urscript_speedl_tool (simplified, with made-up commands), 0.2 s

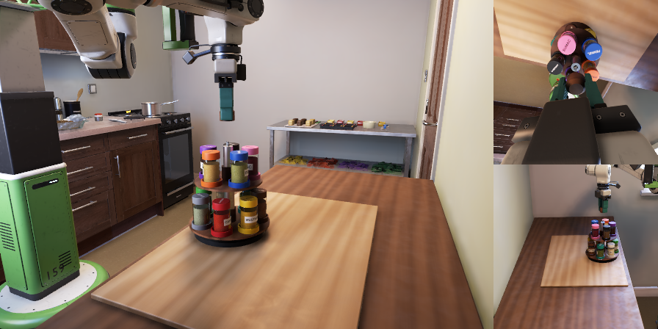R -47 72 796, 0 100 0, 1 0 -100, 35. Base. Camera 386, 0 24 97, 100 1 0

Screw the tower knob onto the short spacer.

speedl(in_tool([-0.005, 0.001, 0.077, 0.00, 0.00, 0.00]), a=5)
rq_move(187)
set_base([0.000, 0.000, 0.00])
